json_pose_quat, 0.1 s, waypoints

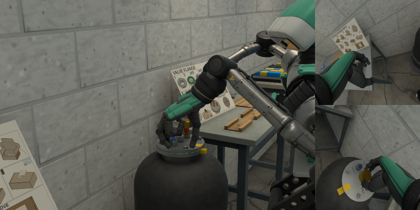R 481 -109 122, -1 0 -100, 92 40 -1, 33, tips 15 23 124, 24 71 125, 6 71 125, -10 43 56, -22 42 51. L 340 401 230, 0 -1 -100, -99 -17 1, 44, tips 15 -17 125, 24 -76 125, 6 -77 125, -10 -40 66, -22 -39 60. Base. Camera 56 1244 567, 37 -89 -26, -93 -37 -3
{"right": {"position": [0.481, -0.109, 0.122], "rotation": [0.005, -0.548, -0.836, 0.001], "gripper": 0.033, "thumb": [0.015, 0.023, 0.124], "index": [0.024, 0.071, 0.125], "middle": [0.006, 0.071, 0.125], "ring": [-0.010, 0.043, 0.056], "little": [-0.022, 0.042, 0.051]}, "left": {"position": [0.340, 0.401, 0.230], "rotation": [0.005, 0.765, -0.644, 0.001], "gripper": 0.044, "thumb": [0.015, -0.017, 0.125], "index": [0.024, -0.076, 0.125], "middle": [0.006, -0.077, 0.125], "ring": [-0.010, -0.040, 0.066], "little": [-0.022, -0.039, 0.060]}, "base": [0.000, 0.000, 0.000]}

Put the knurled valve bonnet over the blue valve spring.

{"right": {"position": [0.481, -0.111, 0.123], "rotation": [0.005, -0.551, -0.834, 0.000], "gripper": 0.018, "thumb": [0.018, 0.047, 0.118], "index": [0.022, 0.058, 0.122], "middle": [0.006, 0.059, 0.121], "ring": [-0.011, 0.044, 0.055], "little": [-0.021, 0.041, 0.051]}, "left": {"position": [0.339, 0.399, 0.231], "rotation": [0.004, 0.763, -0.647, 0.002], "ring": [-0.010, -0.040, 0.067], "little": [-0.021, -0.040, 0.059]}, "base": [0.002, 0.034, 0.021]}
